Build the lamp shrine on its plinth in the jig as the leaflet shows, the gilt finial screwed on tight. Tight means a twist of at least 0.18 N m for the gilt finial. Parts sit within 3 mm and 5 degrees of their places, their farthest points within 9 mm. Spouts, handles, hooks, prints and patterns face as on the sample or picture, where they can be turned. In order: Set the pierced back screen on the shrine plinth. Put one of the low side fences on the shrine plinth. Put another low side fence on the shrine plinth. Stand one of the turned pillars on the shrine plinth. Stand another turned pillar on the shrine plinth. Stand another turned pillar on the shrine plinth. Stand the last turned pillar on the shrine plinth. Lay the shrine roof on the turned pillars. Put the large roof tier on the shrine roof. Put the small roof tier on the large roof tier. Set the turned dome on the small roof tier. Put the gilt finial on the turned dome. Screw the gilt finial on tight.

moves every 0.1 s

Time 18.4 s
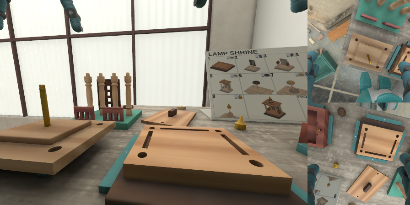C508 R535465295500600500401500486126t500425646i512574647m488574647e608423286 L443465311500600500599500513126t500575645i512426647m488426647e387422264

Rt500501500i500499500m500499500 Lt500499500i500501500m500501500
R507503503500499500500t500509500i500491500m500491500 L501500503500498500500t500491500i500509500m500509500
R517507508500498500500t500512500i500488500m500488500 L502500508500495500500t500488500i500512500m500512500
R529512513500497500500t500511499i500489499m500489499 L504501512500492500500t500489500i500511500m500511500
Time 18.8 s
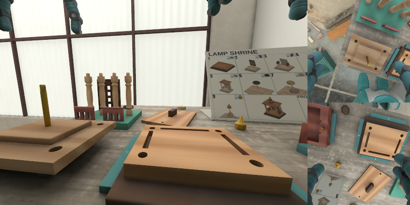C508 R540467297500600500401500484111t500435646i512563647m488563647e611425285 L443465313500600500598500518111t500565646i512436647m488436647e388422265

R538516518500496500500t500508499i500490499m500490499 L505501514500491500500t500492500i500511500m500511500
R542517520500495500500t500506500i500489500m500489500 L505501516500490500500t500494500i500511500m500511500
R543517520500495500500t500506500i500488500m500488500 L505501518500488500500t500494500i500511500m500511500
R543517520500495500500t500506500i500488500m500488500 L505501518500487500500t500494500i500511500m500511500
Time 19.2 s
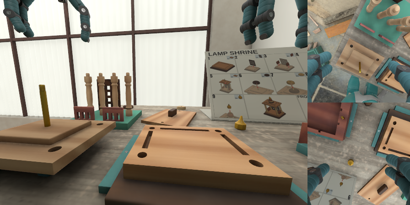C508 R558475306499600499403499477089t500444646i512550647m488550647e623435276 L445466321500600499594500535090t500557646i512449647m488449647e392421269

R543518520501495499500t500507500i500488500m500488500 L505501518500488500500t500493500i500511500m500511500
R543518520501495499500t500508500i500488500m500488500 L505502519500488500500t500492500i500511500m500511500
R543517520500495500500t500509500i500488500m500488500 L505502519501488500500t500492500i500511500m500511500
R541517519500495500500t500509500i500494500m500494500 L505502518501487500500t500491500i500512500m500512500
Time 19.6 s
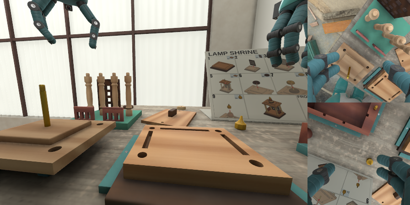C508 R577483315499600499405499470065t500453646i512536647m488536647e630442265 L448467329500600500586500552068t500547646i512463647m488463647e398421274

R537515517501495500500t500509500i500495500m500495500 L505501518500487500500t500491500i500512500m500512500e514497509
R529512514501496499500t500509500i500496500m500496500 L505502519500488500500t500491500i500512500m500512500
R521509510500497499500t500503500i500499500m500499500 L505502519500488500500t500489500i500513500m500513500
R512505506t500508499i500492499m500492499 L504502519500488500500t500488500i500506500m500506500
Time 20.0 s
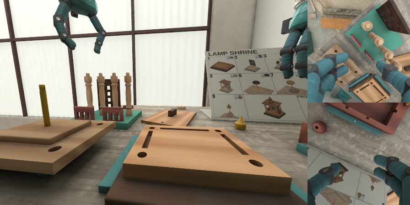C508 R589488320500600499407500464054t500462646i512532647m488532647e632444260 L450467337500600499574501567041t500535646i512477647m488477647e404421279

Rt500504500i500498500m500498500 L504502518501488500500t500487499i500506499m500506499
Rt500505500 L504503518501488500500t500487499
Rt500507499i500496499m500496499 L505503518500487500500t500496499i500506499m500506499
Rt500502500i500501500m500501500 L505503519500487500500t500488496i500512497m500512497
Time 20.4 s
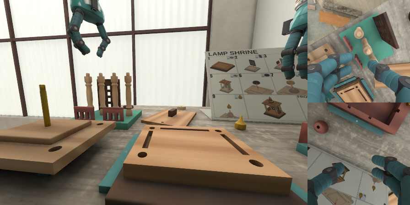C508 R590488320500600500407500464042t500469645i512528646m488528646e632444260 L452469345500600499560500580023t500523645i512483646m488483646e410422283

L504503519500488500500t500497500i500501500m500501500
L503503518500488500500t500490497i500505498m500505498
L503504518501488500500t500502502i500494502m500494502
L503505518501488501500
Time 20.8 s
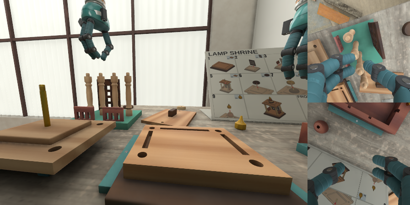C508 R590488320500600500407500464045t500468645i512530646m488530646e632444260 L453470353500600500544500590015t500517644i512485646m488485646e418424288

L503505518500488501500
L502505518500488500500
L501507518500487500500i500499500m500499500
L500510517500488500500
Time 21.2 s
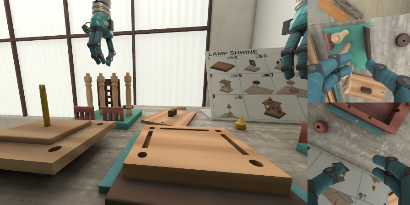C508 R590488320500600500407500464045t500468645i512530646m488530646e632444260 L454473361500600499526501597021t500520645i512481647m488481647e426428293

L500513515501490500500
L499515513501491500500
L499515510500493500500
L500514507500495500500
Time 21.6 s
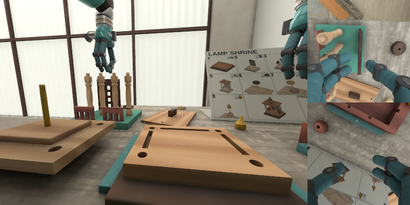C508 R590488320500600500407500464045t500468645i512530646m488530646e632444260 L454480366500600499514501599021t500520645i512481647m488481647e431433296

L500513503
L500509501
hold
hold
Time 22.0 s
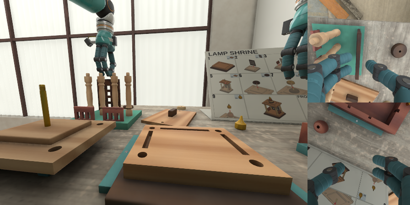C508 R590488320500600500407500464045t500468645i512530646m488530646e632444260 L454483367500600500513500599021t500520645i512481647m488481647e431434297

L500502500
L500510499
L500519499500500501500
L500520500
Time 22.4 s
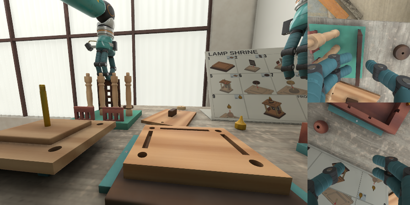C508 R590488320500600500407500464045t500468645i512530646m488530646e632444260 L454487367499600500513500599021t500520645i512481647m488481647e429436297

L500516500
L500508500
hold
L500500500
hold
Lt500496500i500505500m500505500
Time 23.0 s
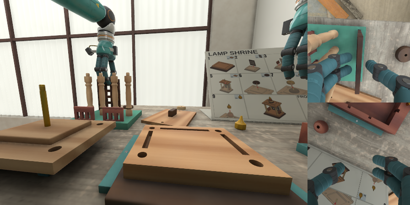C508 R590488320500600500407500464045t500468645i512530646m488530646e632444260 L454491367499600500513500599021t500520645i512481647m488481647e427437297

Lt500495500
Lt500495500i500505500m500505500
Lt500495500i500506500m500506500
Lt500495500i500506500m500506500
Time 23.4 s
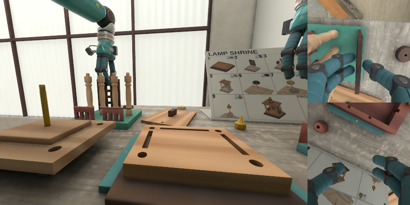C508 R590488320500600500407500464045t500468645i512530646m488530646e632444260 L454491367499600500513500599010t500514646i512487647m488487647e427437297

Lt500495500i500506500m500506500
Lt500497500i500506500m500506500
Lt500494497i500505497m500505497
Lt500482490i500513493m500513493
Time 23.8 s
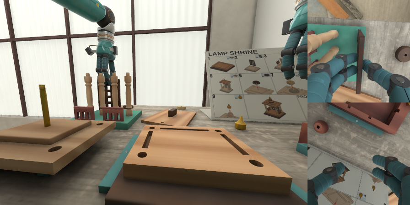C508 R590488320500600500407500464045t500468645i512530646m488530646e632444260 L454491367499600500513500599003t500512646i512491647m488491647e427437297

Lt500472482i500521488m500521488
Lt500471482i500523488m500523488
L500497500i500523488m500523488
L500493500
L501483500
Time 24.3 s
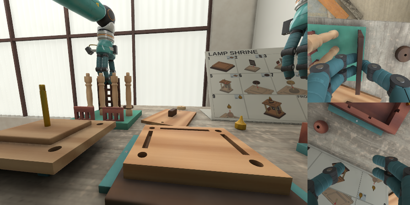C508 R590488320500600500407500464045t500468645i512530646m488530646e632444260 L454490367499600500513500599001t500510645i512492646m488492646e428437297

L503475499
L515470496
L529470492499500500500
L540481488e526488498
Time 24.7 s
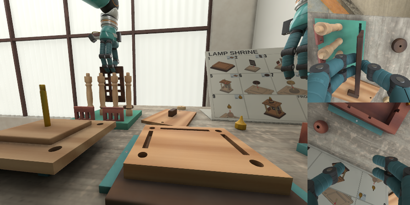C508 R590488320500600500407500464045t500468645i512530646m488530646e632444260 L460478365499600499513501599001t500510644i512491646m488491646e435432296

L546494487499500500500e523492498
L547502487e521496499
L548506486499500500500
L547507485
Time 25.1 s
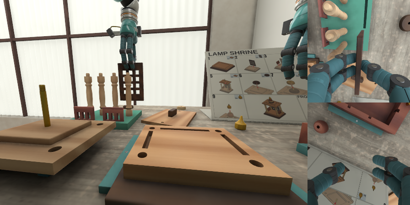C508 R590488320500600500407500464045t500468645i512530646m488530646e632444260 L478477360499600498513502599001t500510644i512491646m488491646e445430296

L546505483499500500500
L541502475
L534499466499500500500
L526497459
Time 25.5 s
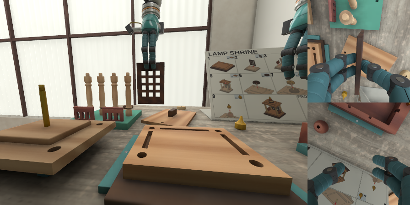C508 R590488320500600500407500464045t500468645i512530646m488530646e632444260 L499479348498600497513503599001t500510644i512491646m488491646e450427294

L520497456498500499500
L518497454e490480489
L517497453
L517498453499500500500
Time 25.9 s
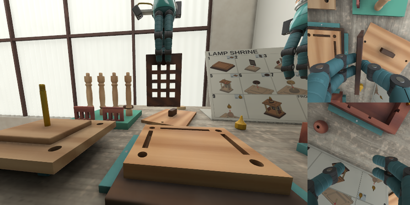C508 R590488320500600500407500464045t500468645i512530646m488530646e632444260 L508477328499600496513504599001t500510644i512491646m488491646e446418289

L517499453498500500500e496493496
L515503457e498498499
L512507464e499501501
L508511477499500500500e500508506
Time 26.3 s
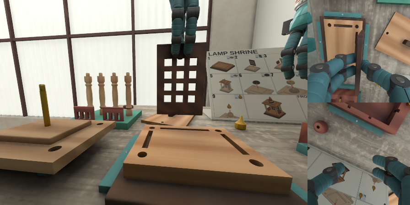C508 R590488320500600500407500464045t500468645i512530646m488530646e632444260 L514479309499600495513505599001t500510644i512491646m488491646e444416288

L504512490e500510507
L501509497
hold
hold
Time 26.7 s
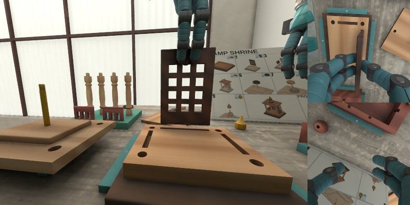C508 R590488320500600500407500464045t500468645i512530646m488530646e632444260 L515482306499600494513506599001t500510644i512491646m488491646e444419289

hold
L500502499
L500504498
L500505498
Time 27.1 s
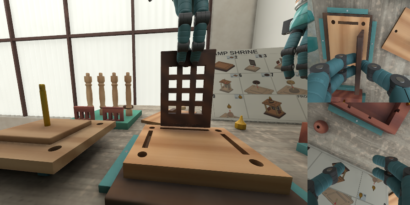C508 R590488320500600500407500464045t500468645i512530646m488530646e632444260 L515483305499600494513506599001t500510644i512491646m488491646e444419290

L500505499
L500505500
L500505500
L500503500
Lt500474484i500524487m500524487
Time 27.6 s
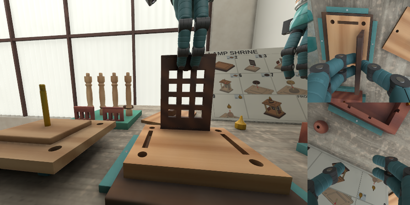C508 R590488320500600500407500464045t500468645i512530646m488530646e632444260 L515485305499600494513506599001t500509644i512491646m488491646e444420290

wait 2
L499506501
L499509502
L500510502
L500510502
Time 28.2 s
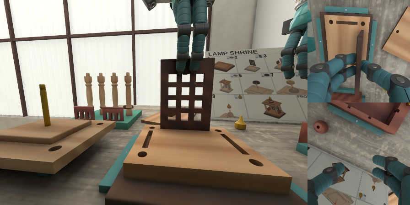C508 R590488320500600500407500464045t500468645i512530646m488530646e632444260 L515487306499600494513506599001t500509644i512491646m488491646e444421291

L500510501
L499510501
hold
Lt500473484i500523488m500523488
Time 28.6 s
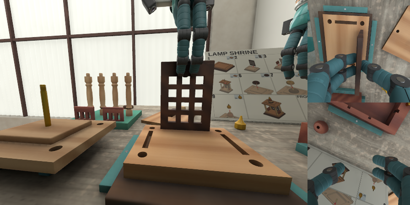C508 R590488320500600500407500464045t500468645i512530646m488530646e632444260 L515488306499600494513506599001t500509644i512492646m488492646e444421291

L499505501
L499501500
L499500500
hold
hold
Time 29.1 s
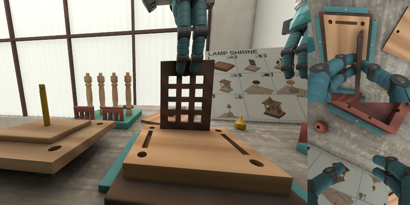C508 R590488320500600500407500464045t500468645i512530646m488530646e632444260 L515487306499600494513506599001t500510644i512492646m488492646e444421291

Lt500485493i500512495m500512495
Lt500500499i500501500m500501500
L500500501t500501500i500499500m500499500
L500500501500501500500t500502500i500498500m500498500
Lt500503500i500496500m500496500
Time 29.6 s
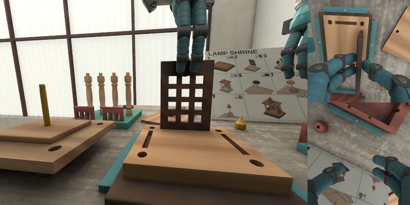C508 R590488320500600500407500464045t500468645i512530646m488530646e632444260 L515487306499600494514506599006t500513645i512489647m488489647e444421291

L499498500t500505500i500493500m500493500
L499486500t500506501
L496474502t500503501
L485469508501500500500
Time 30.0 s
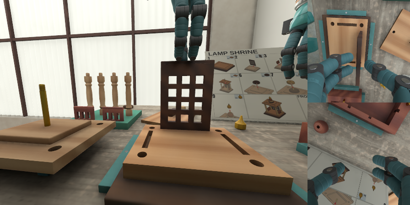C508 R590488320500600500407500464045t500468645i512530646m488530646e632444260 L513480307499600494514506599018t500518645i512483647m488483647e443419290

L473470515502500500500
L462481520503500500500
L456495524503500500500t500501500
L455505525503500500500e465504496
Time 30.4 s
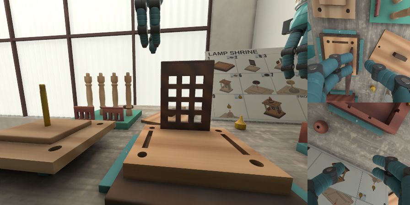C508 R590488320500600500407500464045t500468645i512530646m488530646e632444260 L497474317499600498513502599018t500518646i512483647m488483647e431417288

L456511525503499500500e466506496
L458517523503499500500e467510497
L460524522503500500500
L465532519503500500500
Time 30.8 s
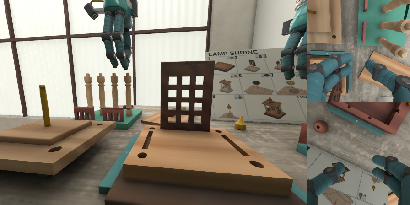C508 R590488320500600500407500464045t500468645i512530646m488530646e632444260 L478483327500600503513497599019t500519646i512483647m488483647e416422286

L472538516
L481541511502500500500
L489540507
L495531503
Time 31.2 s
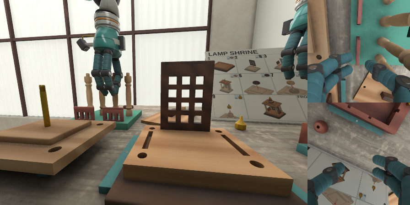C508 R590488320500600500407500464045t500468645i512530646m488530646e632444260 L471500331500600505513495599019t500519646i512483647m488483647e409431288

L499521501
L500510500
L500503500
hold
hold
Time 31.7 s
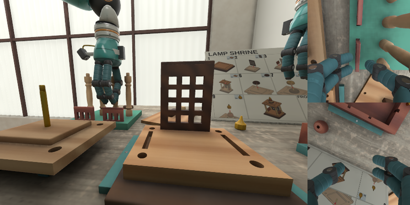C508 R590488320500600500407500464045t500468645i512530646m488530646e632444260 L471504331500600505513495599019t500519646i512483647m488483647e408433289

L500509499e502500501
L501518499
L501519500
L500515500
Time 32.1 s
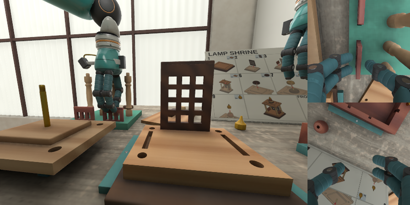C508 R590488320500600500407500464045t500468645i512530646m488530646e632444260 L471511331500600505513495599019t500519646i512483647m488483647e409435290

L500508500
hold
hold
Lt500496500i500505500m500505500
Lt500495500
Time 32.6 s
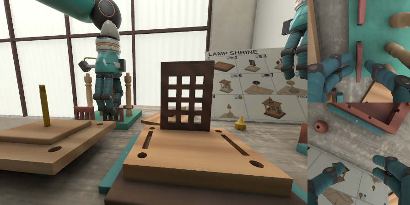C508 R590488320500600500407500464045t500468645i512530646m488530646e632444260 L471512331500600505513495599017t500518646i512483647m488483647e409436290

Lt500495500i500505500m500506500
Lt500495500i500506500m500506500
Lt500495500i500506500m500506500
Lt500495500i500506500m500506500
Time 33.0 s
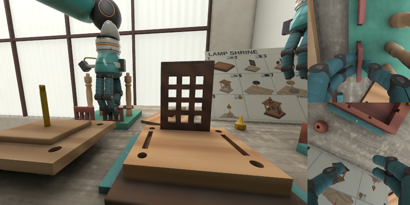C508 R590488320500600500407500464045t500468645i512530646m488530646e632444260 L471512331500600505513495599005t500512646i512490647m488490647e409436290

Lt500494498i500505498m500505498
Lt500483491i500513493m500513493
Lt500473483i500521488m500521488
Lt500471481i500523487m500524487
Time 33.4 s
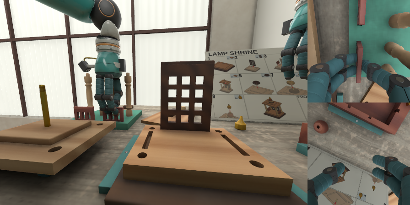C508 R590488320500600500407500464045t500468645i512530646m488530646e632444260 L471512331500600505513495599001t500510645i512491646m488491647e409436290

Lt500471482i500524488m500524487
L500498500i500524487
L500493501
L500483500
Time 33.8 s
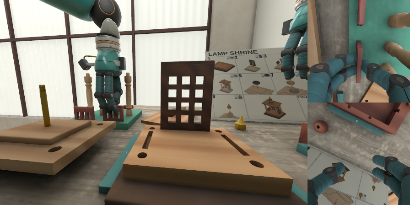C508 R590488320500600500407500464045t500468645i512530646m488530646e632444260 L471510331500600505513495599001t500510645i512491646m488491647e409435290

L501473498
L505463492500504500500
L509459485500510501500
L513465478500514501500
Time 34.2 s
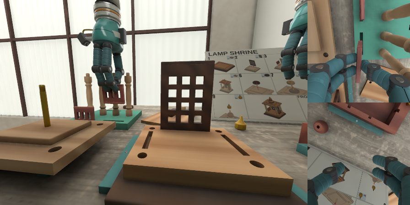C508 R590488320500600500407500464045t500468645i512530646m488530646e632444260 L474494326500600505523495597001t500509645i512491646m488491647e409429287

L516476474499517502500e507484494
L517485472499518502500
L518490472499518501500
L517493472499518501500
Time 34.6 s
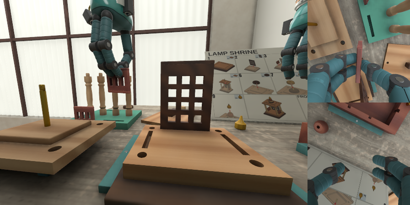C508 R590488320500600500407500464045t500468645i512530646m488530646e632444260 L481487314499600504548497588001t500509645i512491646m488491647e412424285

L517496472499518502500
L518497473499517501500
L520498475499517501500
L520499477499518501500
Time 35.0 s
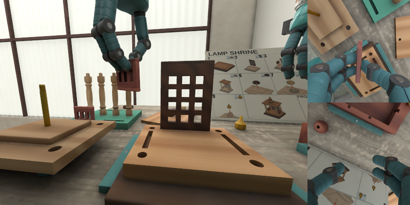C508 R590488320500600500407500464045t500468645i512530646m488530646e632444260 L489486302498600504570499571001t500509645i512491646m488491647e417422286

L520500478498518501500e518496504
L522500480498517501500
L523501482499518501500
L525503485499518501500
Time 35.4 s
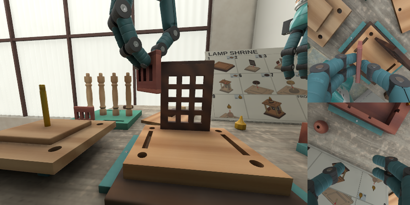C508 R590488320500600500407500464045t500468645i512530646m488530646e632444260 L499486294497600503587501550001t500509645i512491646m488491647e425420288

L527505488499517500500
L529506493499517500500
L530507496499518501500
L531509497499518501500
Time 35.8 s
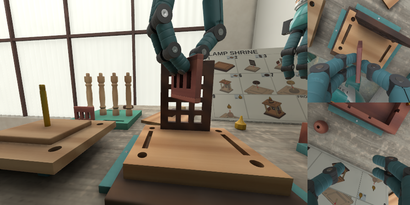C508 R590488320500600500407500464045t500468645i512530646m488530646e632444260 L512489290496600502597503525001t500509645i512491646m488491647e438423292

L531510499499518500500
L530511501499518500500e531509504
L529512502499517501500
L527516504499515501500
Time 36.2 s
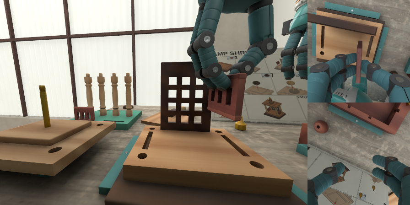C508 R590488320500600500407500464045t500468645i512530646m488530646e632444260 L525495291495600501600505498001t500509645i512491646m488491647e452428294

L522521506499513500500
L512521504499508499500
L504517502500503499500
L501510500
